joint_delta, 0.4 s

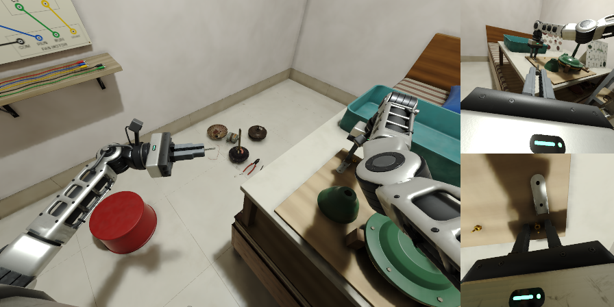R joints 60 -4 53 41 -45 -88 9, 574 -341 24, 0 0 -100, 60 80 0, 30. L joints 4 33 -9 96 -59 63 -85, 430 136 151, 28 -96 0, -96 -28 0, 9. Torso joints 462. Base. Head 8 49. Camera 117 11 512, 65 10 -75, 15 -99 0

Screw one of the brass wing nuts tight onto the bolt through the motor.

R500499500501500499500470 L500500500500500500500491 B500500500 E499500
